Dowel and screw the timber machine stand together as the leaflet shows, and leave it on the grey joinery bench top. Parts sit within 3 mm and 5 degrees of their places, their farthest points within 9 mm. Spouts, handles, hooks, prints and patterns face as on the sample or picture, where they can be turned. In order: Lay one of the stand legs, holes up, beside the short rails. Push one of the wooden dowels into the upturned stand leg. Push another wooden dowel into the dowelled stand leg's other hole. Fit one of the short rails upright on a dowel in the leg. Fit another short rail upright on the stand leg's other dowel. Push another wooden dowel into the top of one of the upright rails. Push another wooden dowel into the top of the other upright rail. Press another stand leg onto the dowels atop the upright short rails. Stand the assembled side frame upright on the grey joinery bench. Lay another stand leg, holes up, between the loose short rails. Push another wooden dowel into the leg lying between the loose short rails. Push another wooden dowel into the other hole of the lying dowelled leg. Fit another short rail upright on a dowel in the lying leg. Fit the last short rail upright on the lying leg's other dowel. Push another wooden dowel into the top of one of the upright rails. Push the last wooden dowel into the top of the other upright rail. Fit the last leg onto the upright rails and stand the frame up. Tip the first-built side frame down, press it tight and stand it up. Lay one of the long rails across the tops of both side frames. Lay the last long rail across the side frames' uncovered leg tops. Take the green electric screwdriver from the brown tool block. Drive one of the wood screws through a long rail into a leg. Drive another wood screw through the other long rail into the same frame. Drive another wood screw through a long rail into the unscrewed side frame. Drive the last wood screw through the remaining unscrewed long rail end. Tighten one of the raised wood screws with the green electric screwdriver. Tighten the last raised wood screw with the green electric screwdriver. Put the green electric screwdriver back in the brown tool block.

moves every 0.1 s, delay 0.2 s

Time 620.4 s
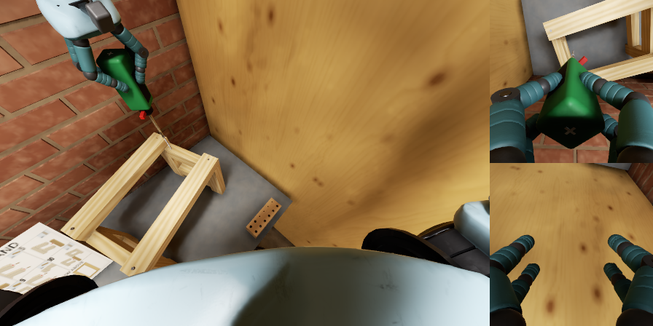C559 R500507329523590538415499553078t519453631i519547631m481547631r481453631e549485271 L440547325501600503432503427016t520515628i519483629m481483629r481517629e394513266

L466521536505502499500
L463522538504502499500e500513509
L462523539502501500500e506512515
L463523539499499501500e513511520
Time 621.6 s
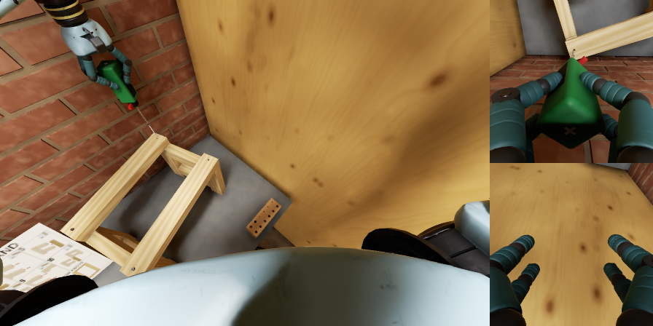C559 R500507329523590538415499553078t519453631i519547631m481547631r481453631e550484270 L409570357501600503432502427016t520515628i519483629m481483629r481517629e401526279

hold
hold
L503502498
L503505497
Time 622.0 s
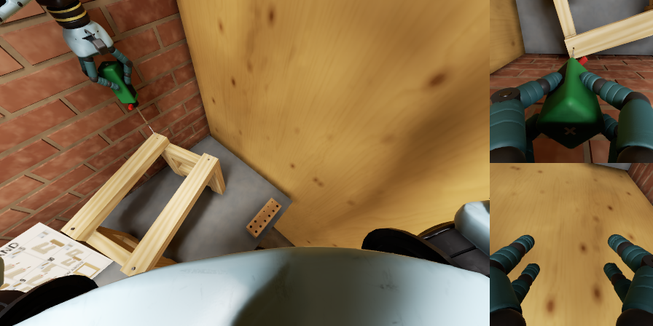C559 R500507329523590538415499553078t519453631i519547631m481547631r481453631e549484271 L409570357500600503432502427016t520515628i519483629m481483629r481517629e401526280

L503507496
L502506497
L502505497
L502505498
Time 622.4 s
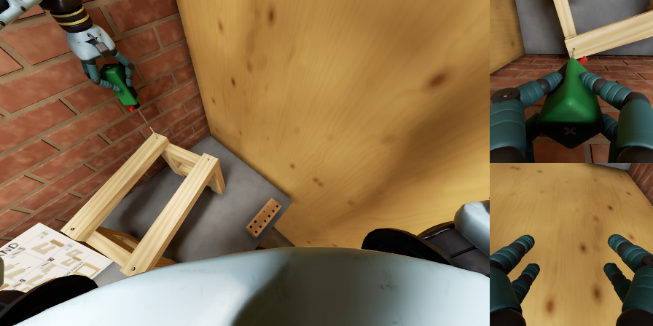C559 R500507329523590538415499553078t519453631i519547631m481547631r481453631e549484270 L410572357500600503432502427016t520515628i519483629m481483629r481517629e400527279

L502505498
L502505498
hold
hold
